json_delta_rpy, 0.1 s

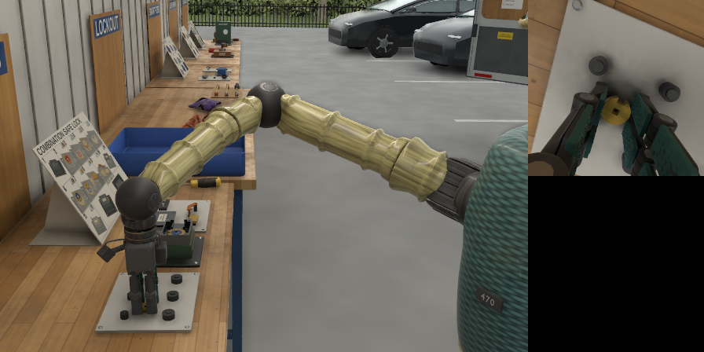R 747 -395 29, 0 0 -100, -33 -94 1, 27. Base. Camera 961 609 660, -41 -85 -33, -90 43 2

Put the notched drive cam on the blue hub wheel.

{"arm": {"position": {"x": -0.4, "y": 0.1, "z": 11.3}, "grip": 0.19}}
